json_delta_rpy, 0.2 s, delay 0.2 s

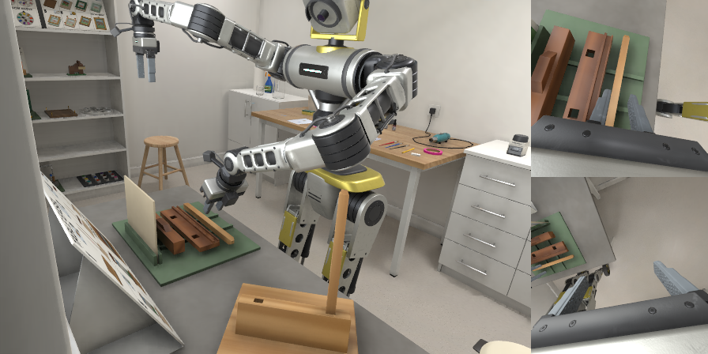R 422 -476 389, 0 0 -100, 0 -100 0, 110. L 379 -51 83, 5 -58 -81, -100 -9 0, 30. Base. Camera 774 778 525, -53 -77 -35, -84 54 5

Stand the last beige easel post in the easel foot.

{"left": {"position": {"x": 0.3, "y": -0.6, "z": -0.7}}}
